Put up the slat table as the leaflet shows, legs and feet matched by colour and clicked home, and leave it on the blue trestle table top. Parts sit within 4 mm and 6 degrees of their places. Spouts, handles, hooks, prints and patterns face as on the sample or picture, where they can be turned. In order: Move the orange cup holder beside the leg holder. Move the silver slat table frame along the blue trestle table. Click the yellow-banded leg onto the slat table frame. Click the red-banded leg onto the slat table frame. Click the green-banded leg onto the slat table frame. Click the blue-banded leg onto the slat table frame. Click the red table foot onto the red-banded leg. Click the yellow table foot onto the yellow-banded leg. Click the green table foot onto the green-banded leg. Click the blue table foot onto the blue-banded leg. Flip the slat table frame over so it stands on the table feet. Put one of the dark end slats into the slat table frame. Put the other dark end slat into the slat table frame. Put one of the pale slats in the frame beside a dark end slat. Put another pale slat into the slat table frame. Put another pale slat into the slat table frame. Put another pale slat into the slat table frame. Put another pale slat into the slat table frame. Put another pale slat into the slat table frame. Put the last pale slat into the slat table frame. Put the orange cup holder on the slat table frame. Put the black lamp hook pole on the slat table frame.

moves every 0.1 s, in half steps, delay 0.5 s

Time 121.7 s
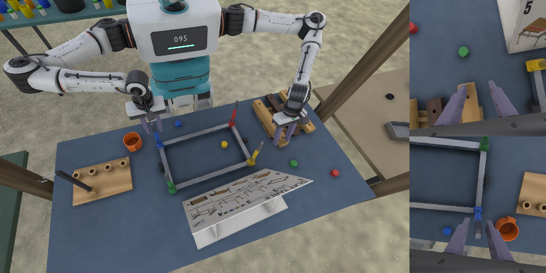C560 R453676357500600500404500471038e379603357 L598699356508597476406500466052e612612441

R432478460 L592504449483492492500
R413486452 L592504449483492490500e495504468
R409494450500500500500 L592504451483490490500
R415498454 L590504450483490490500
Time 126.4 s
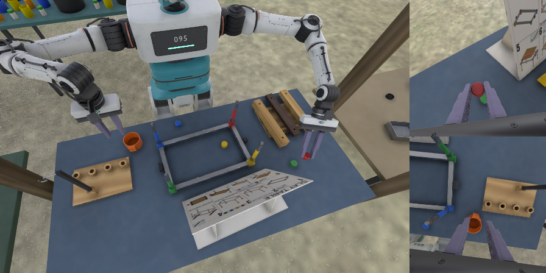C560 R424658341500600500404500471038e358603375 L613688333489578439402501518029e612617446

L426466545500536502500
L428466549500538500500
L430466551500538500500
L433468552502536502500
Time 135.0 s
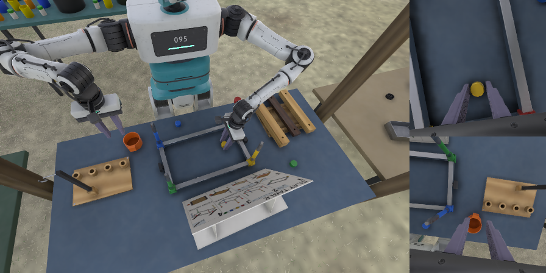C560 R424658341500600500404500471038e358603375 L531715361483598494472501596029e598627409

L506464495500494500500
L515442489500484502500e513468513
L521420484500476504500e516456517
L524404482498472504500
L528398481498468502500
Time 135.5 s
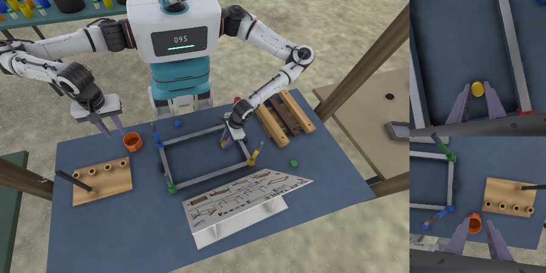C560 R424658341500600500404500471038e358603375 L531714361483598494472501596029e598626409

L530394479500466502500
L532396479502468500500
L536398477502468500500
L541402470502466498500e501456506
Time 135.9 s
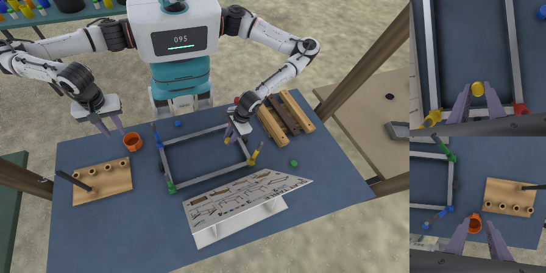C560 R424658341500600500404500471038e358603375 L534700358482598492459500591029e601620412

L549408463502464498500e494458497
L554426453502466498500e491468491
L561450440502466498500e489478485
L557474441502470498500
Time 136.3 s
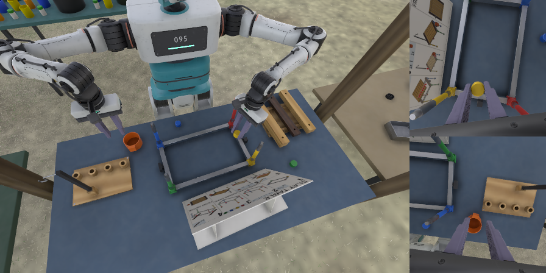C560 R424658341500600500404500471038e358603375 L541677353484598487438500578029e604611416

L542492452502480498500
L523502472500488498500
L511502489
L502500498
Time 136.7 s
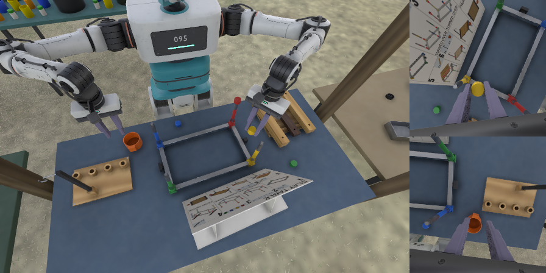C560 R424658341500600500404500471038e358603375 L552658344488598485419500559029e603603416

hold
hold
L500518498
L500532498
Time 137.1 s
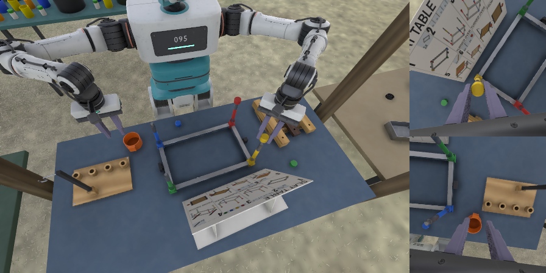C560 R424658341500600500404500471038e358603375 L560657336491598485412500547029e600602412

L500532500
L500522500
L500512500
hold
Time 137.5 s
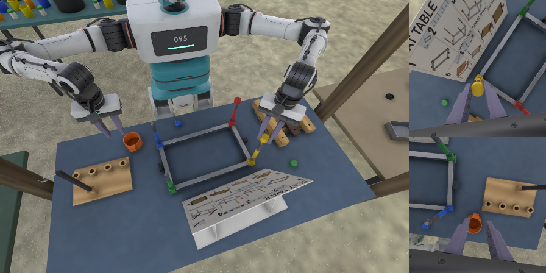C560 R424658341500600500404500471038e358603375 L560657335492598484412500547029e600602412

hold
hold
L500516500
L500530500
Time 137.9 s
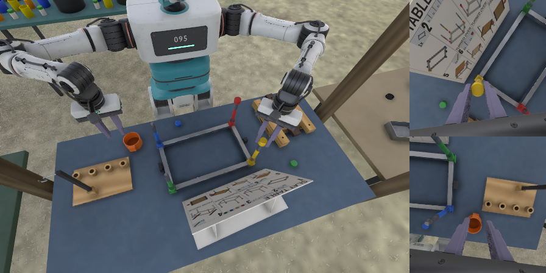C560 R424658341500600500404500471038e358603375 L560663335492598484412500547029e600604412

L498532500
L498534500
hold
L500536502
hold
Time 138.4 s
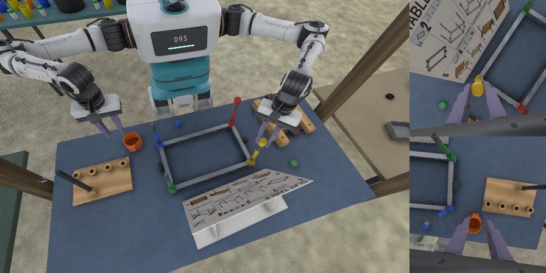C560 R424658341500600500404500471038e358603375 L560664335492598484412500547029e601605412

hold
L498518502
L498502502504500500523e495490494
L498500500
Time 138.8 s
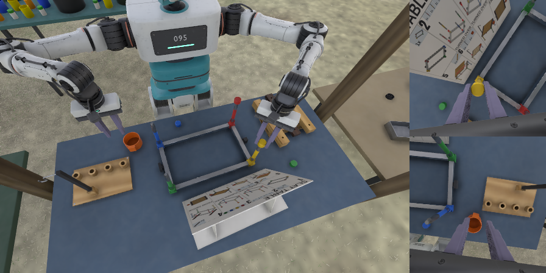C560 R424658342500600500404500471038e358603375 L560665335492598483412501547029e601606412

hold
hold
hold
hold
L502498500
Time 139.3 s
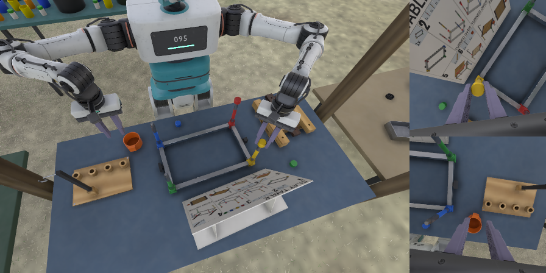C560 R424658341500600500404500471038e358603375 L560665335492598483412500547029e601605412

L500492500
L500484500
L500476500
L502470502
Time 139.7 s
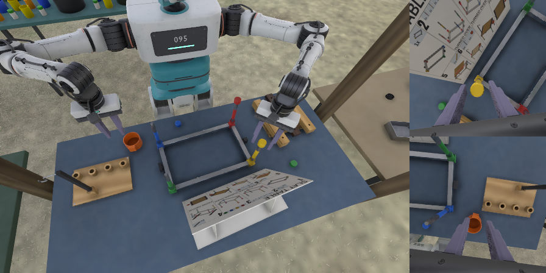C560 R424658341500600500404500471038e358603375 L560665335492598484412500547052e601605412

L507474513498496500500
L517484529496492502500
L530506547492488505500
L544528558488484505500
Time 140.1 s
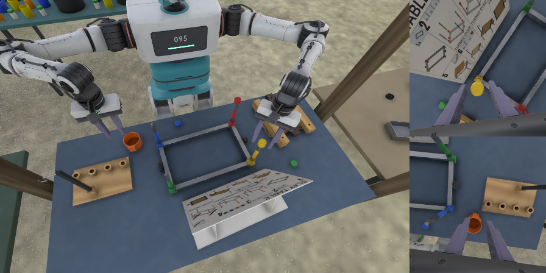C560 R424658341500600500404500471038e358603375 L560664335492598484412500547052e601604412

L558550545488480505500
L570564522488480505500
L576572499488480505500
L579572485488480503500
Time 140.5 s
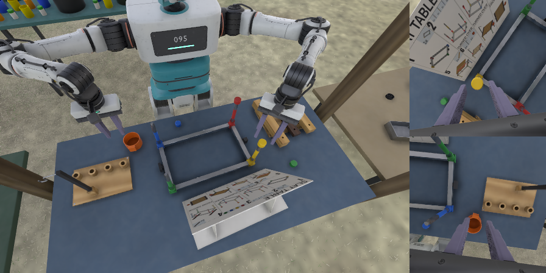C560 R424658341500600500404500471038e358603375 L562658338492598482410500545052e602603416

L580570477486480503500
L580568471486480503500e506514518
L579568467486478501500
L579568465486478499500
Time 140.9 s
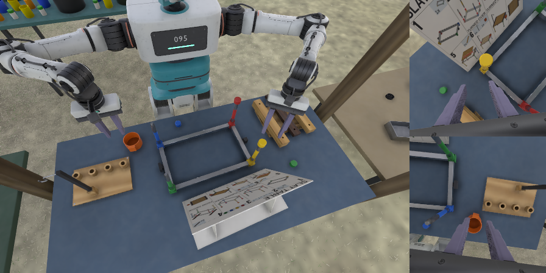C560 R424658341500600500404500471038e358603375 L574668347491596472405500532052e610610434

L575568467486480499500
L566564470486482499500
L546552480490486499500
L527536487494490501500
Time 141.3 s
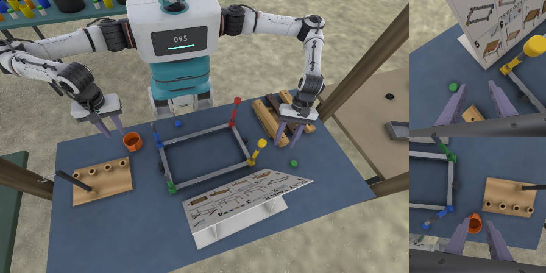C560 R424658341500600500404500471038e358603375 L591684343493592462401499517052e612615441

L513518493496494500500
hold
hold
hold
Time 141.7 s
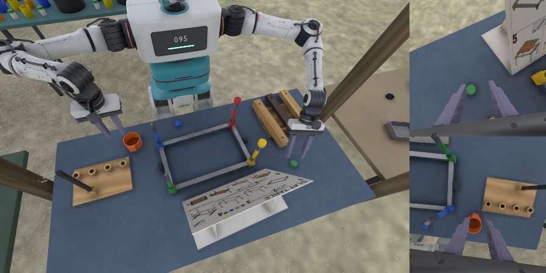C560 R424658341500600500404500471038e358603375 L608698335499588452400500502052e611619440

L502512498
L504528498
L504540500
L502544500
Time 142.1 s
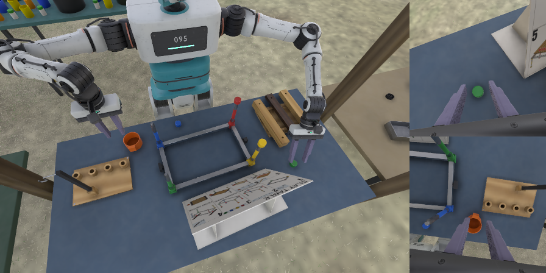C560 R424658341500600500404500471038e358603375 L611703334501586450400500497052e611621439

L500536500
L500524500
hold
L500504502
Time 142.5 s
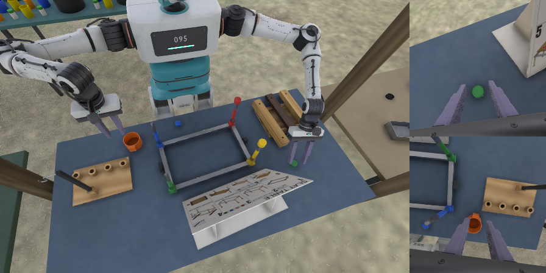C560 R424658341500600500404500471038e358603375 L612707333501586450400500497052e611622438

hold
L500500500
L500498500500500500460
L500498500500500500460
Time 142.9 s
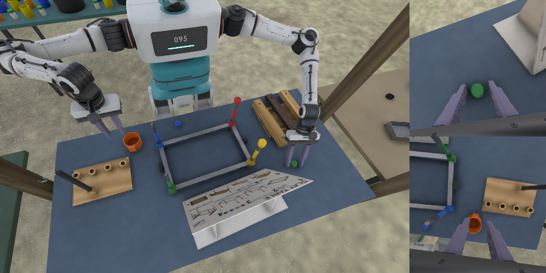C560 R424658341500600500404500471038e358603375 L612714333501586450400500497052e610625436

L500500500500500500460
hold
hold
L500500500500500500465
hold
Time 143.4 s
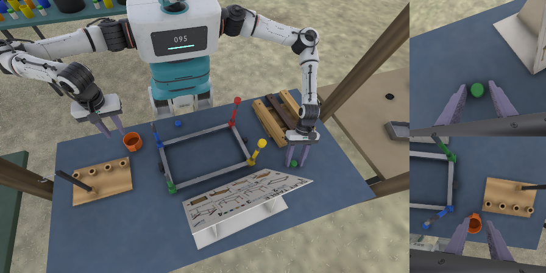C560 R424658341500600500404500471038e358603375 L612714334501586450400500497052e610625436

hold
L502498500
L502488500
L498476498e502484504
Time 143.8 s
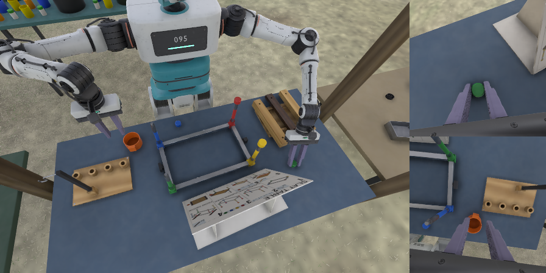C560 R424658341500600500404500471038e358603375 L612714334501586450400500497030e610625436

L477460492502502500500
L454446484504504500500
L437434476506504499500
L429426472506506499500
L427424471508506501500
L425426467508506501500
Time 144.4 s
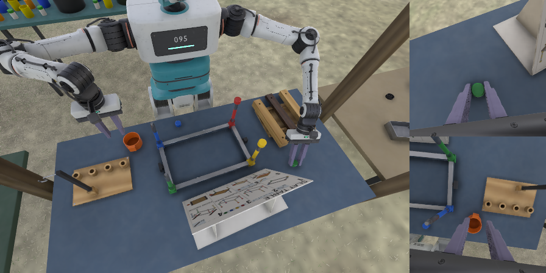C560 R424658341500600500404500471038e358603375 L612712333502586450400500497029e610623437

L420430465506506499500e485470449
L418434461504506500500
L414442460504508500500
L408450460502510502500
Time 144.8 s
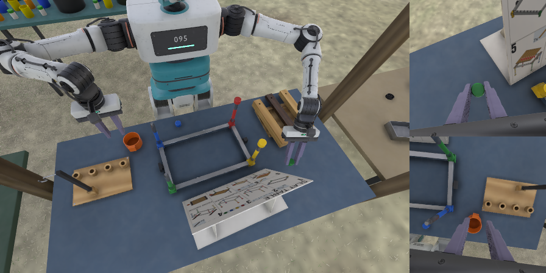C560 R424658341500600500404500471038e358603375 L600698329500588453400501500029e610619433

L404458463498510502500
L401464467498510500500e465478445
L395468472496512500500
L393470476496512500500
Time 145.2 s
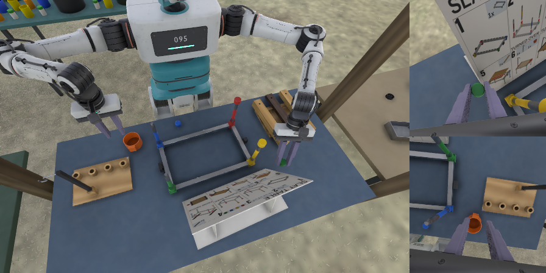C560 R424658341500600500404500471038e358603375 L582682321498590457400501505029e606614422

L392472482496512500500
L390472484496512502500
L390472486496514502500e451484452
L392472488496514502500e448478455
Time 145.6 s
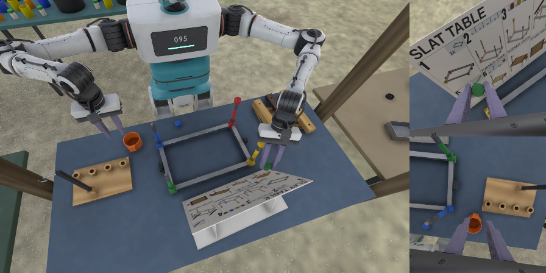C560 R424658341500600500404500471038e358603375 L561672313495590458401500512029e599610409

L391472490496514502500
L391476490496512500500
L388476488496512500500
L389478490498514502500
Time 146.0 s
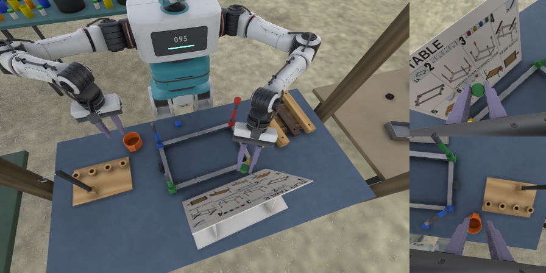C560 R424658341500600500404500471038e358603375 L537666309491589456402500521029e590607398

L389482490498514502500e426488465
L389486490496514502500e425488469
L393490490496514502500e425494473
L401494489496512502500
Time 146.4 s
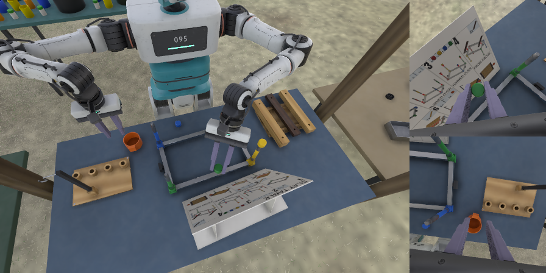C560 R424658341500600500404500471038e358603375 L513660307486588455405500531029e578603389

L423498491498510500500
L449500493498506500500
L476500496498504502500
hold
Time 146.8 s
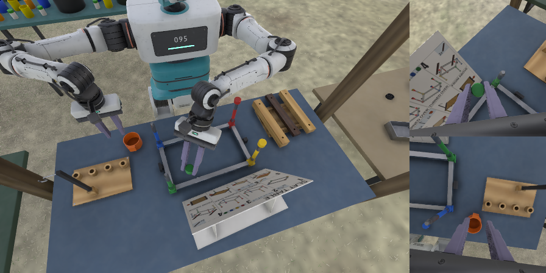C560 R424658341500600500404500471038e358603375 L489656305480587456409500540029e561601381

L500500500
hold
L500502500
L500516500
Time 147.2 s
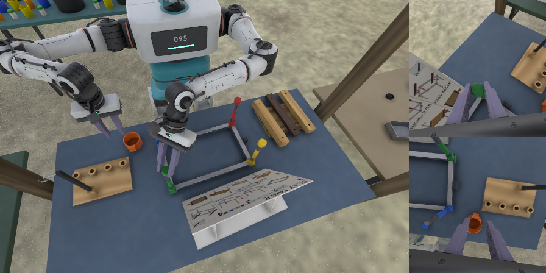C560 R424658341500600500404500471038e358603375 L471655303477587456412500547029e548602377

L500530500
L500532500
L502524500
L502512500
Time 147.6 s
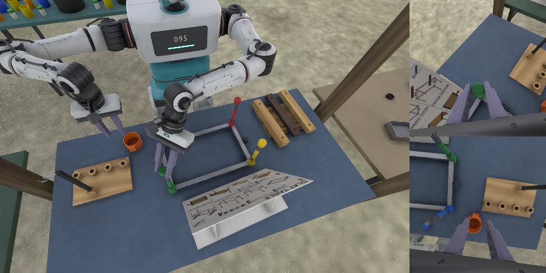C560 R424658341500600500404500471038e358603375 L470656303476586456412500548029e548602377

hold
L502510500502500498500
hold
hold
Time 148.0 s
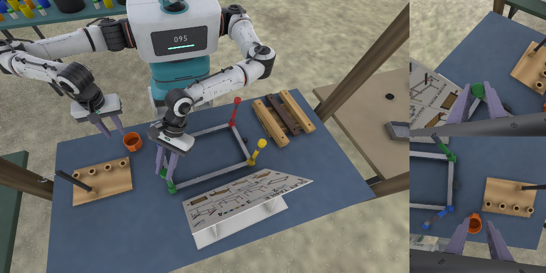C560 R424658341500600500404500471038e358603375 L470661303476586456412500548029e548605376

L502502500
L504494500
hold
L500496500
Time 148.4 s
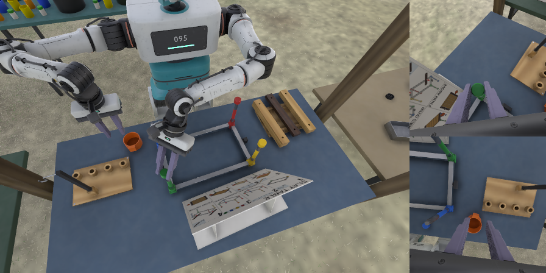C560 R424658341500600500404500471038e358603375 L470661303476586455412500548029e548605376

L500508500
L500514500
L500510500
hold
hold
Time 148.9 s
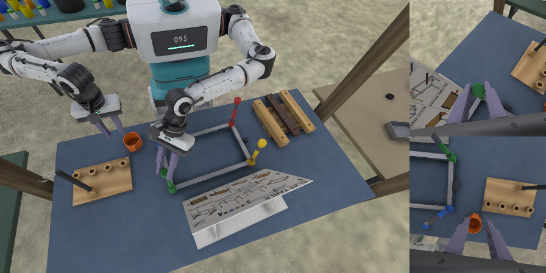C560 R424658341500600500404500471038e358603375 L471660303476586456412500548029e548605377

L500516500
L500530500e502510500
L500532500e502510500
L502534500e498510498
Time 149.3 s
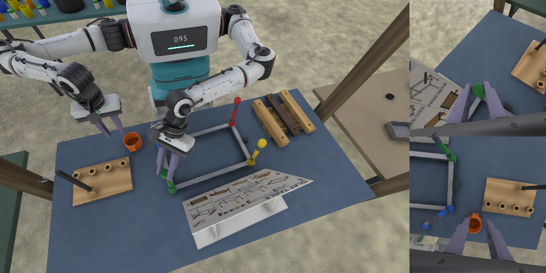C560 R424658341500600500404500471038e358603375 L471662303476586456412500548029e548606376

L502536500e498516498
Le494514497
hold
hold
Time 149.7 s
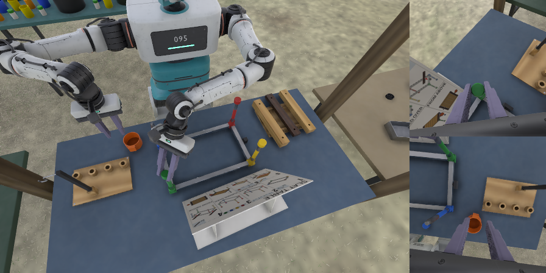C560 R424658341500600500404500471038e358603375 L471664303476586455412500548029e548606376

L500520500
L500504500506498497523
L500502500
L500500500
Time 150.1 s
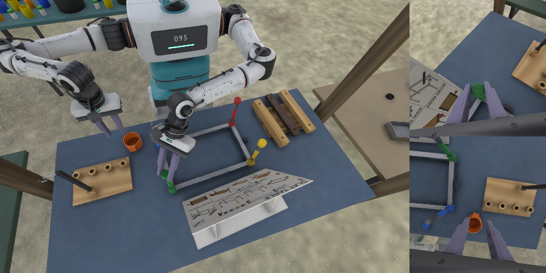C560 R424657342500600500404500471038e358603375 L471664303475585454412500548029e549606377

hold
hold
hold
hold
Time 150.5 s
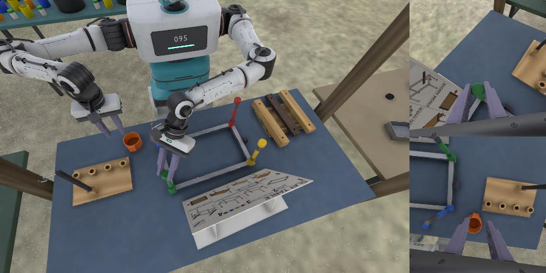C560 R424658341500600500404500471038e358603375 L471664303476586455412500548029e549606376

L500494500
L500486500
L500476500
L502470504500502500500
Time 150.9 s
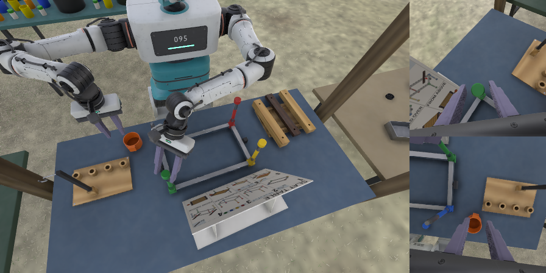C560 R424658341500600500404500471038e358603375 L471664303476586456412500547052e548606376

L507480533502508500500
L514496565504514498500
L516512589504520498500e560492517
L516526603506524497500
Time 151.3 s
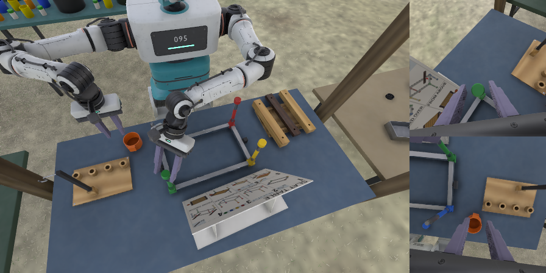C560 R424658341500600500404500471038e358603375 L471663303476587456412500547052e548605376

L510542608506526495500
L504554604506526495500
L499560602506526495500
L497560601506526495500e525518510
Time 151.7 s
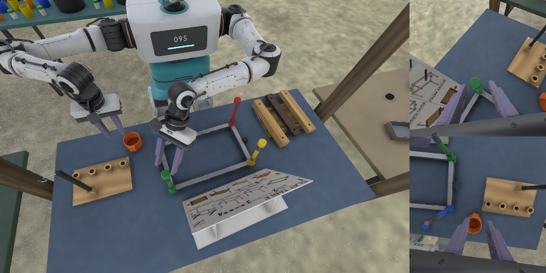C560 R424658341500600500404500471038e358603375 L472659310475587458415500552052e553603378

L495560599506526495500
L493560599506526497500
L493560599506526497500
L493560599504526496500
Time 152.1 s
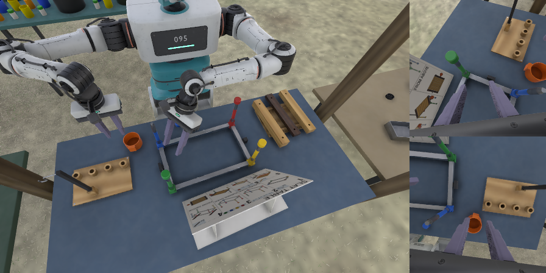C560 R424658341500600500404500471038e358603375 L475667332470589466426501567052e565605382

L491560599503526494500e489524495
L489562595503526494500e483524492
L490562591504526496500
L492558583504524496500
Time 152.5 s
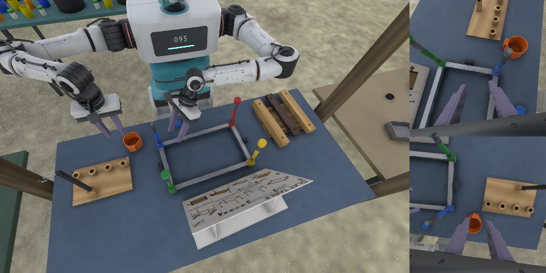C560 R424658341500600500404500471038e358603375 L474680354467591475440500580052e570611383

L494546565504518496500
L496530543502512496500
L498514522
L499504506500502500500
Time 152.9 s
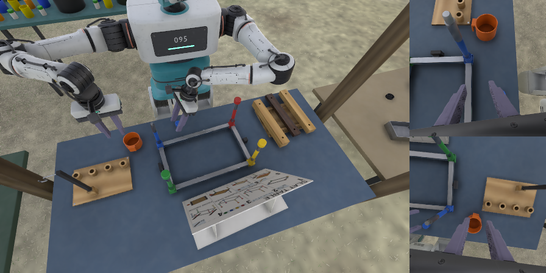C560 R424658341500600500404500471038e358603375 L472693376466593483457501590052e569617383

hold
hold
L502514498
L504528498
